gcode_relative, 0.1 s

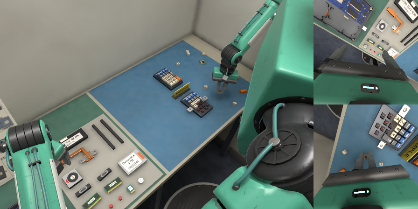R 211 -431 76, -2 9 -100, 97 24 0, 15. L 560 309 257, 0 0 -100, 0 -100 0, 110. Base. Camera 214 486 943, 21 -62 -76, -92 -39 6

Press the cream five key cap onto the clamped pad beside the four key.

T1 G91 G1 X8.2 Y7.4 Z-0.2 A0.0 B0.3 C-11.3 S0.0
